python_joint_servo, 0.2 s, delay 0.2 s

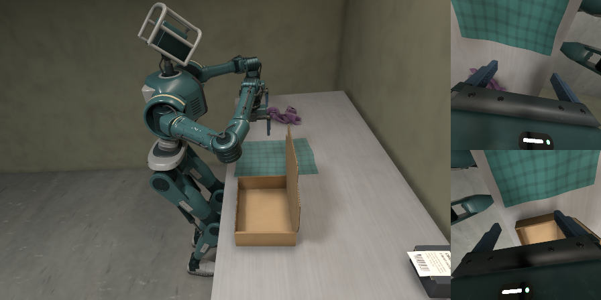R joints 84 40 -69 118 94 -107 -11, 377 -138 223, 0 0 -100, 100 -1 0, 110. L joints 84 39 -70 118 93 -107 -11, 379 133 221, 1 1 -100, -100 0 -1, 110. Torso joints 385. Base. Camera 411 -1146 828, -13 82 -56, 99 9 -11
right.servo_j([1.465, 0.700, -1.207, 2.067, 1.641, -1.868, -0.196])
right.gripper.move(0.110)
left.servo_j([1.472, 0.678, -1.222, 2.057, 1.630, -1.866, -0.200])
left.gripper.move(0.110)
torso.move(0.385)
base.move(0.000, 0.000, 0.000)

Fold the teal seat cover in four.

right.servo_j([1.464, 0.703, -1.206, 2.069, 1.641, -1.867, -0.197])
left.servo_j([1.473, 0.675, -1.223, 2.057, 1.631, -1.868, -0.197])
base.move(0.003, 0.009, 0.004)
